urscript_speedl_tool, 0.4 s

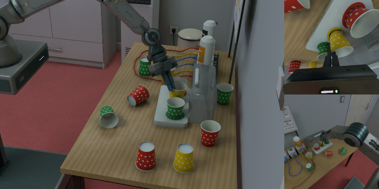R 135 739 1236, 40 84 -36, 81 -14 57, 4. Base. Camera 856, 1 53 85, 100 -2 0

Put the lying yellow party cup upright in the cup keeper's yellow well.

speedl(in_tool([0.022, -0.005, 0.044, -0.04, -0.15, 0.01]), a=5)
rq_move(255)
set_base([0.000, 0.000, 0.000])
